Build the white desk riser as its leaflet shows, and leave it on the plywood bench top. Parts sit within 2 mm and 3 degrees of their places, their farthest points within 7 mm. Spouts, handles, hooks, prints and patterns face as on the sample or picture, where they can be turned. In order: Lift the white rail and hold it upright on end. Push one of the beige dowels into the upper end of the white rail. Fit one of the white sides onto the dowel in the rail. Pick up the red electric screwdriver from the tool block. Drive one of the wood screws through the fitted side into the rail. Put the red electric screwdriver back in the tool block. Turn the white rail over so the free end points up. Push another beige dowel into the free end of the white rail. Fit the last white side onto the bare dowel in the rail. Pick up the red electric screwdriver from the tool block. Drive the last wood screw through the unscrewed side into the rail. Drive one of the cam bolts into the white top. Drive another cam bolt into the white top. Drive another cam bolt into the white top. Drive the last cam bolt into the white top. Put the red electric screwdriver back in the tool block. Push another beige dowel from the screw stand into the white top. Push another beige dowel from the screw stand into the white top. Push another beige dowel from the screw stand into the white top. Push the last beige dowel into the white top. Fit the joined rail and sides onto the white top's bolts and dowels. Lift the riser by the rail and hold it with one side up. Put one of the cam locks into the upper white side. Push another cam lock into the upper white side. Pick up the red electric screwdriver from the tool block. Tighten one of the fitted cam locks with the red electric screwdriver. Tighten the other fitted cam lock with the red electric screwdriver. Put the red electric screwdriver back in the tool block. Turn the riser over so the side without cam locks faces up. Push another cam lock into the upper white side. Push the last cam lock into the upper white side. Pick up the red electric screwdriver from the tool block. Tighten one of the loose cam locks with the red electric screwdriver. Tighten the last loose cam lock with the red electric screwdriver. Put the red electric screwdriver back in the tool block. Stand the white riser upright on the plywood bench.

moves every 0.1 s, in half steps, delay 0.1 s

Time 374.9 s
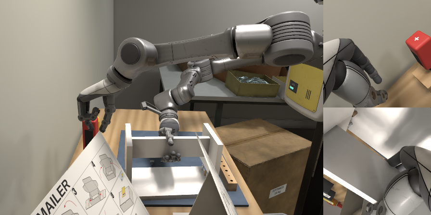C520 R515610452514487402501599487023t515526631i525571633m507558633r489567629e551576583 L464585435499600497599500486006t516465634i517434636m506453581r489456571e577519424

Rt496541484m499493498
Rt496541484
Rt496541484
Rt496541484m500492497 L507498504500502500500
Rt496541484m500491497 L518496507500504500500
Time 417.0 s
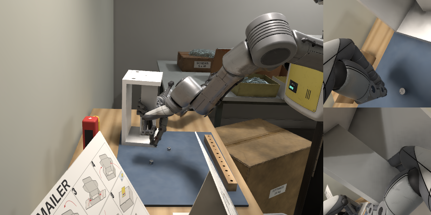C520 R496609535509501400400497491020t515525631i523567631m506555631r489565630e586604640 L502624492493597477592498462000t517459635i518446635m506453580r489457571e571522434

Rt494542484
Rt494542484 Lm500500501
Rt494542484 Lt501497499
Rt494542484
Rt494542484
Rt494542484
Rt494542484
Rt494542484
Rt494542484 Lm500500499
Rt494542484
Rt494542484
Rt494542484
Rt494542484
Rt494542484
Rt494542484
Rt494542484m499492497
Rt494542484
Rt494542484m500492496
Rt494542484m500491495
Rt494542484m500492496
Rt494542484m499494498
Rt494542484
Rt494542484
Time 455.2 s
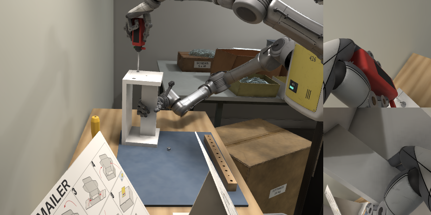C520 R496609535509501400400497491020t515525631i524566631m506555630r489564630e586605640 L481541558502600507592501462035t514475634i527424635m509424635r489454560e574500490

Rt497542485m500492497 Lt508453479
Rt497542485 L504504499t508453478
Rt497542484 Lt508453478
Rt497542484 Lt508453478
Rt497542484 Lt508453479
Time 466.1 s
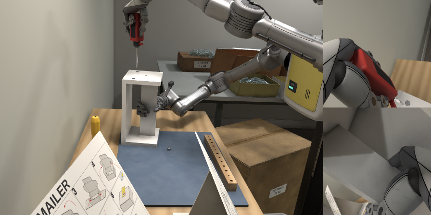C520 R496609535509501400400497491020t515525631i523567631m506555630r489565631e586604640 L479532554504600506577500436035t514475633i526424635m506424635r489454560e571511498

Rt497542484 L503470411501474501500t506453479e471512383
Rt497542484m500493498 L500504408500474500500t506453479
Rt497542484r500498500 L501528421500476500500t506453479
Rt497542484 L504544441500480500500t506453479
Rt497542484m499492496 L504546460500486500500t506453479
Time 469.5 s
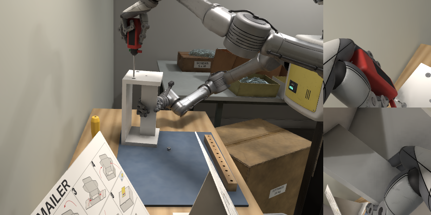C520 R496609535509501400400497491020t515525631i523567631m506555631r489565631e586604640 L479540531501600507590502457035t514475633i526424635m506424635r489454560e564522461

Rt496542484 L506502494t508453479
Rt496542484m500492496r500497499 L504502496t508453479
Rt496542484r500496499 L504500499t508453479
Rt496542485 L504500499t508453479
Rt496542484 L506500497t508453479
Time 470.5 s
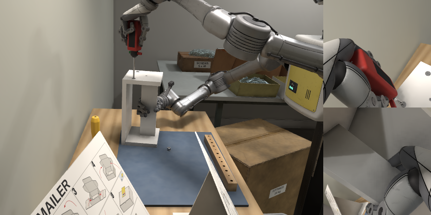C520 R496609535509501400400497491020t515525631i523567631m506554630r489565631e586604640 L480541531501600507590503457035t514475633i526424635m506424635r489454560e564523460

Rt496542484m500493497r500498499
Rt496542484r500499499 L504502499
Rt496542484m500492496r500498499
Rt496542485r500495499
Rt496541485
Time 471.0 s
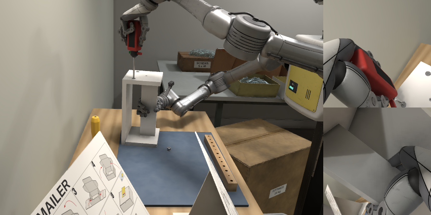C520 R496609535509501400400497491020t515525631i523567631m506555630r489565631e586604640 L480541531501600507590502457035t514475633i526424635m506424635r489454560e564523460

Rt496542484
Rt496542484r500499500
Rt496542485
Rt496542485m500493498
Rt496542485r500497499
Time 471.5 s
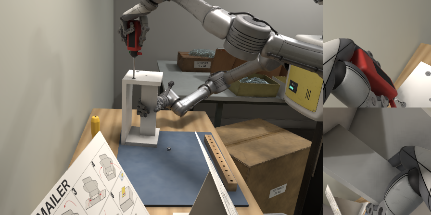C520 R496609535509501400400497491020t515525631i523567631m506555630r489565631e586604640 L480541531501600507591502458035t514475633i526424635m506424635r489454560e564523460

Rt496542484m500493497
Rt496542484m500492496
Rt495542484r500497499
Rt495542485r500496499
Rt495542484
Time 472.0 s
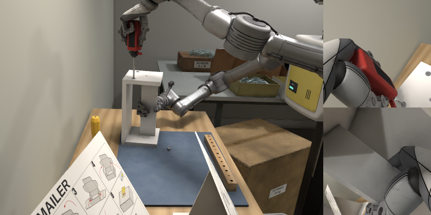C520 R496609535509501400400497491020t515525631i523567631m507555630r489564630e586604640 L480541531501600507591502458035t514475633i526424635m506424635r489454560e564523460

Rt495542484
Rt495542484r500497500
Rt495542484
Rt495542484r500498500
Rt495542485r500499500
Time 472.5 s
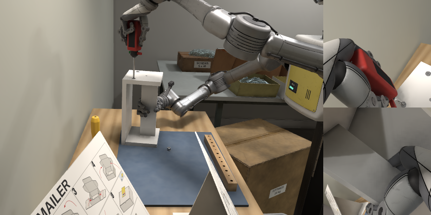C520 R496609535509501400400497491020t515525631i523567631m507555630r489565631e586604640 L480541531501600507591502458035t514475633i526424635m506424635r489453560e564523460

Rt495542485
Rt495542485 L506504497
Rt495542485
Rt495542485r500497499 L503510497
Rt495542485m499493498 L503516497
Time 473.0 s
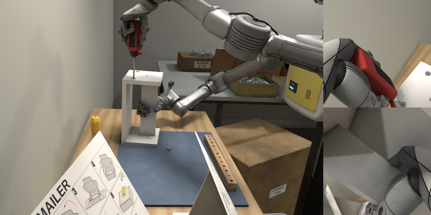C520 R496609535509501400400497491020t515525631i523567631m507555630r489566631e586604640 L480541531500600507591503458035t514475633i526424635m506424635r489454560e564524460

Rt495542485 L503520497
Rt495542484m499493497r500497499 L503524497
Rt495542485m499492496 L501526499499502499500t506453479
Rt495542485r500496499 Lt506453479
Rt495541485 Lt506453479
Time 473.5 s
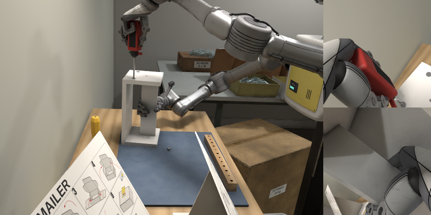C520 R496609535509501400400497491020t515525631i523567631m506555631r489565631e586605640 L480542531500600508591504459035t514475633i525423635m505424635r489454560e564524460

Rt495542484 Lt506453479
Rt495542484r500498499 Lt506453479
Rt495542485 Lt506453479
Rt495542485 Lt506453479
Rt495542484r500496499 Lt506453479
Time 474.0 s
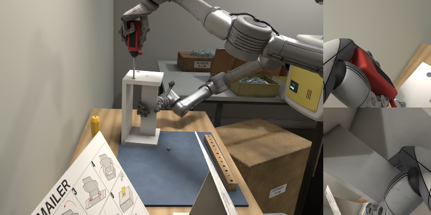C520 R496609535508501400400497492020t515525631i523567631m505555630r489564630e586605639 L480542531500600508591503459035t514475633i525423635m505424635r489454560e564524460

Rt495542484r500497499 Lt506453479
Rt495542484 Lt506453479
Rt495542484 Lt506453479
Rt495542484r500498500 L503528497t506453479
Rt495542484 Lt506453479
Rt495542484 L500530497t506453479
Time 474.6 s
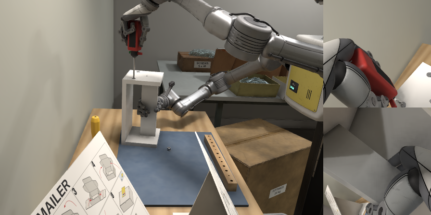C520 R496609535508501400400497492020t515525631i523567631m505555630r489564630e586605639 L480542531500600508591504459035t514475633i525423635m505424635r489454560e564524460

Rt495542484r500497499 L500532497t506453479
Rt495542484 L501532499497510497500t506453479
Rt495542484 L501532499497516497500t506453479
Rt495542484 L500534497499526499500t506453479
Rt494542484 L500534497499534499500t506453479
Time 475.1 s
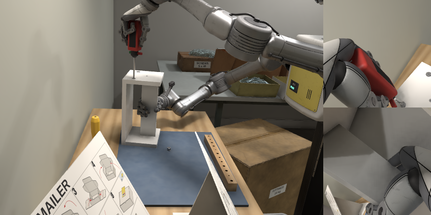C520 R496609535508501400400497492020t515525631i523567631m505555630r489564630e586605639 L480542531500600508590503456035t514475633i525423635m505424635r489454560e564524460

Rt494542484 L500534497497534497500t506453479
Rt494542484r500498500 L500534500497528497500t506453479
Rt494542484 L500534500499518499500t506453479
Rt494542484 Lt506453479
Rt494542484 L500534497497508497500t506453479
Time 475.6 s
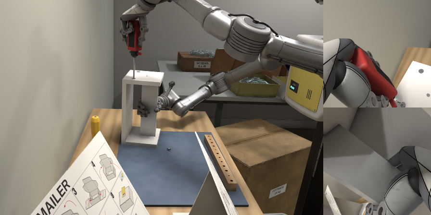C520 R496609535508500400400497492020t515525631i523567631m505555630r489564630e586605639 L480542531501600508579504439035t514475633i525423635m505425635r489454560e564525461

Rt494542484 Lt506453479
Rt494542484 Lt506453479
Rt494542484 Lt506453479
Rt494542484 L500530497t506453479
Rt494542484 L500524497t506453479
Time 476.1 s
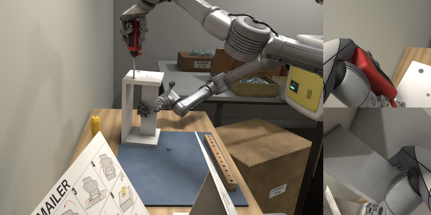C520 R496609535508500400400497492020t515525631i523567631m505555630r489564630e587606639 L480542531502600508579503439035t514475633i525423635m505425635r489454560e564525462

Rt494542484 L503512497t506453479
Rt494542484r500498500 L504496499t506453479
Rt494542484 L504482496t506453479
Rt494542484 L504470490499504501500t506453480
Rt494542484r500499500 L499478473499496501500t506453479
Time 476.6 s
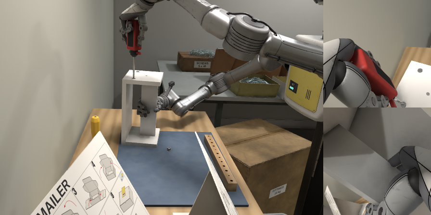C520 R496609535508501400400497492020t515525631i523567631m505555630r489565631e586605640 L479540531503600507578502437035t514475633i526424635m506424635r489454560e564523463

Rt493542484 L492500455499488501500t506453479e502498482
Rt493542484 L483532436500482500500t506453479e499518465
Rt493542484r500497499 L475550425500480500500t506453479e502532456
Rt493542484 L472562419500478500500t506453479
Rt493542484 L472560419500476500500t506453479
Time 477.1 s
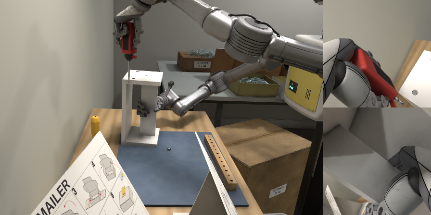C520 R496609535509501400400497491020t515525631i523567631m505555630r489565631e586604640 L474546517501600506586502448035t514475633i526424635m506424635r489454560e564527453

Rt493542484r500497499 L475562419500476500500t506453479
Rt493542484 L473560417500476500500t506453479
Rt493542484r500497499 L473562417500476500500t507453479
Rt493542484i500486496r500497499 L472562419499476501500t507453479
Rt493542484r500496499 L473562420499476501500t507453479
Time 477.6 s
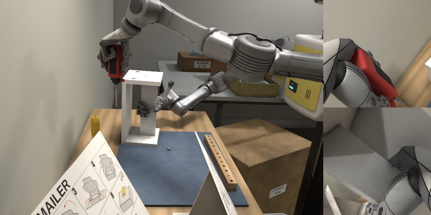C520 R496609535509501400400497491020t515525631i523567631m505555630r489564630e586604640 L466561498501600507594501466035t514475633i526424635m506424635r489454560e565536444

Rt493542485m500493498 L473560417499476501500t507453479
Rt493542484i499487497 L473560417500476500500t507453479
Rt493542484r500498500 L473560420501476501500t507453479e500530497
Rt493542484m500492496 L473560423499476501500t507453479e497524503
Rt493542484 L475556425499478501500t507453479
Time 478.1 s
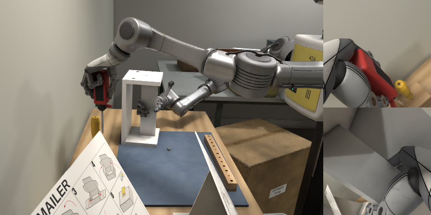C520 R496609535509501400400497491020t515525631i524567631m505555631r489564631e586604640 L457580475499600507599502489035t514475633i526424635m506424635r489453560e566545439

Rt493542484r500499500 L481544440499482501500t507453479
Rt493542484 L489528460499488501500t507453479
Rt493542485 L498510480499494501500t507453479
Rt493542485i499486496r500498499 Lt507453479
Rt493542485m501493498 L504496499t507453479
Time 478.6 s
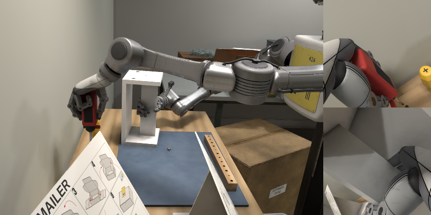C520 R496609535509501400400497491020t515525631i524567631m505555630r489565631e586605640 L452589464498600505600502501035t514475633i526424635m506424635r489454560e566549441

Rt493542484r500497499 Lt507453479
Rt493542484r500495499 Lt508453479
Rt493542484r500496499 Lt508453479
Rt493542484m499492496r500497500 Lt508453479
Rt493542484r500499500 Lt508453479
Rt493542484 L507494502501498501500t508453479
Rt493542484r500499500 Lt508453479
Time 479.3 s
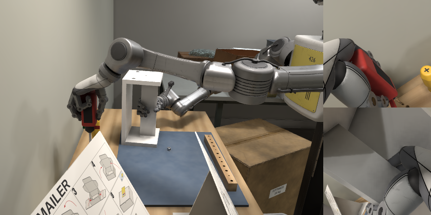C520 R496609535509501400400497491020t515525631i523567631m506555631r489565631e586605640 L452589464498600505600502501035t514475633i526424635m506424635r489454560e566549441

Rt493542484r500497499 Lt508453479
Rt493542484 Lt508453479m500524489
Rt493542484 Lt508453479
Rt493542484r500497499 L507498499t508453479
Rt493542484 L507504499t508453479
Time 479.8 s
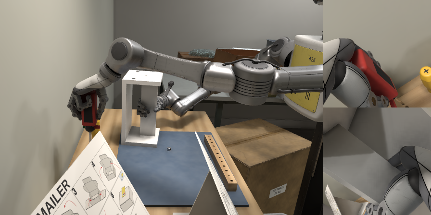C520 R496609535509501400400497491020t515525631i524567631m506555631r489565631e586605640 L452589464498600506600502502035t514475633i527424635m507424635r489454560e566549440

Rt493542484r500497499 L507510499t509452479
Rt493542484r500496499 L507518499
Rt493542484 L507524499
Rt493542484 L507522499
Rt493542484r500498500 L507520499
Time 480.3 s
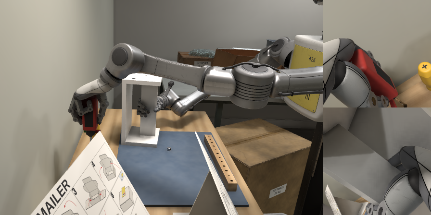C520 R496609535509501400400497491020t515525631i523567631m506555631r489564630e586605640 L453594464498600506600502502035t514475633i527424635m507424635r489454560e566552439

Rt493542484 L506526497
Rt493542484 L506536497
Rt493542484r500498500 L506544500
Rt493542484 L506548500
Rt493542484r500499500 L506544500
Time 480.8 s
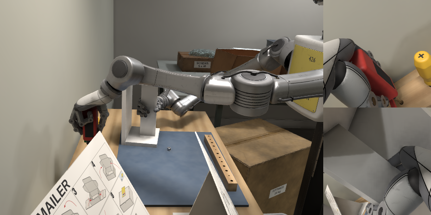C520 R496609535509501400400497491020t515525631i523567631m506555631r489565631e586605640 L453604464498600506600502502035t514475633i527424635m507424635r489454560e567558440

Rt493542484 L504532499
Rt493542484 L506518500
Rt493542484r500497499 L506506500
Rt493542484
Rt493542484
